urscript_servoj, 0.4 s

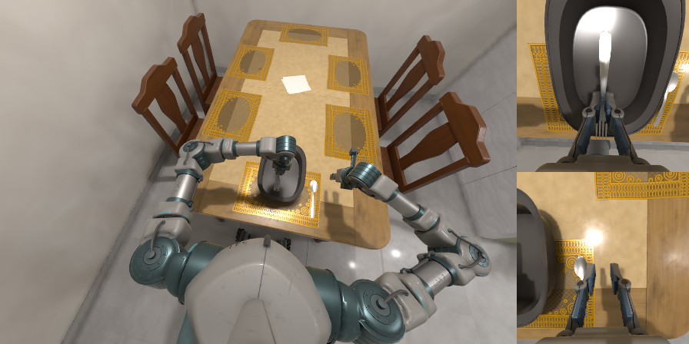R joints 68 62 -64 128 -118 88 60, 469 -258 895, 38 1 -92, 2 -100 0, 24. L joints 81 16 -78 102 -107 100 84, 455 -10 882, 9 0 -100, 2 -100 0, 6. Torso joints 295. Base. Camera 101 10 1578, 43 9 -90, 21 -98 0
servoj([1.1945, 1.0773, -1.1114, 2.2312, -2.0570, 1.5422, 1.0436]) # right
rq_move(190) # right
servoj([1.4172, 0.2804, -1.3583, 1.7883, -1.8618, 1.7482, 1.4636]) # left
rq_move(238) # left
set_torso([0.295])
set_base([0.000, 0.000, 0.0000])

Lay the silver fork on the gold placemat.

servoj([1.4277, 0.2844, -1.3630, 1.7877, -1.8490, 1.7465, 1.4635]) # left
rq_move(255) # left
set_base([0.000, 0.000, 0.0002])
